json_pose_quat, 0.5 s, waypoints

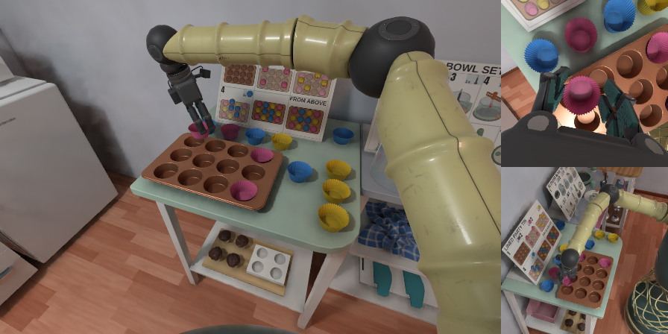R 730 265 902, 14 -22 -97, -82 -57 1, 62. Head 9 41. Camera 133 14 1264, 74 12 -66, 16 -99 0
{"arm": {"position": [0.730, 0.265, 0.902], "rotation": [0.065, 0.879, -0.458, 0.114], "gripper": 0.062}, "head": [0.163, 0.720]}

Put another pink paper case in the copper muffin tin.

{"arm": {"position": [0.727, 0.292, 0.893], "rotation": [0.058, 0.879, -0.459, 0.116]}}
